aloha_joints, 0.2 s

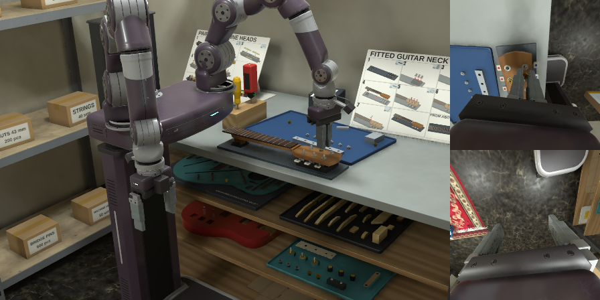R joints 32 19 32 118 0 11 -32, 301 -338 86, 0 0 -100, 0 100 0, 94. L joints 11 24 33 97 -1 26 154, 422 262 101, 0 1 -100, -27 -96 -1, 12. Torso joints 744. Base. Camera 1237 -1153 767, -60 70 -39, 77 64 -5
[0.195, 0.415, 0.571, 1.695, -0.017, 0.458, 2.684, 0.12, 0.557, 0.334, 0.560, 2.060, 0.003, 0.187, -0.560, 1.00, 0.744, 0.000, 0.000, 0.000]

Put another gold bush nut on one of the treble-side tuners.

[0.192, 0.429, 0.578, 1.688, -0.024, 0.443, 2.695, 0.08, 0.557, 0.335, 0.560, 2.060, 0.004, 0.187, -0.561, 1.00, 0.744, 0.000, 0.000, 0.000]
